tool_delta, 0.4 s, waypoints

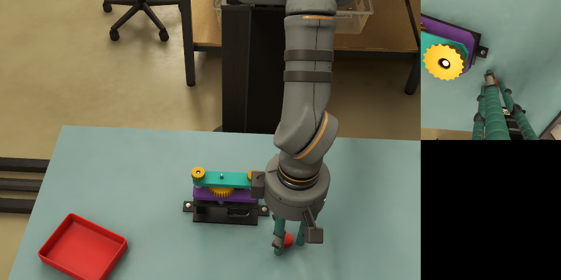R 120 841 481, 0 100 1, 58 0 82, 37. Base. Camera 857, -2 76 65, 100 2 0

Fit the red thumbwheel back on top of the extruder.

R500500501500500500476
